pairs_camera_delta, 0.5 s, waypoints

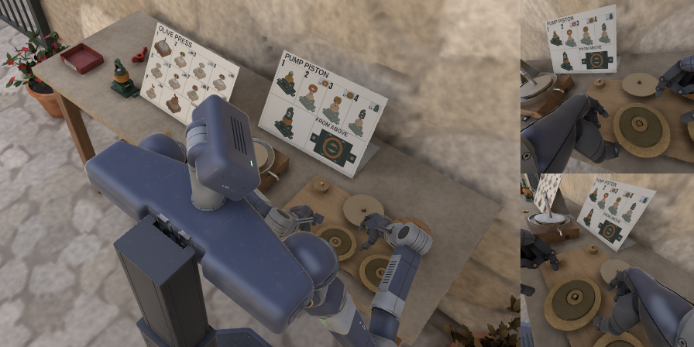R 302 188 1467, -42 54 73, 14 -75 64, 34, tips 15 13 125, 15 81 125, 6 44 74, -10 40 66, -21 39 60. L 156 173 1480, 42 63 65, -13 76 -64, 34, tips 15 -13 124, 15 -80 125, 6 -44 75, -10 -40 67, -21 -39 60. Base. Camera 1315, 0 -65 -76

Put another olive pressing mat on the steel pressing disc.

R: position x=+1 y=+27 z=+38 grip=-13 thumb thumb_x=+0 thumb_y=+11 thumb_z=-1 index index_x=+1 index_y=-11 index_z=-1 middle middle_x=+0 middle_y=+0 middle_z=-1 ring ring_x=+0 ring_y=+0 ring_z=-1 little little_x=+0 little_y=+0 little_z=-1 | L: position x=+1 y=+26 z=+36 grip=-13 thumb thumb_x=+1 thumb_y=-11 thumb_z=-1 index index_x=+1 index_y=+10 index_z=-1 middle middle_x=+0 middle_y=+0 middle_z=-2 ring ring_x=+0 ring_y=+0 ring_z=-2 little little_x=+0 little_y=+0 little_z=-1 | base forward=+0 left=+0 turn_left=+0.0
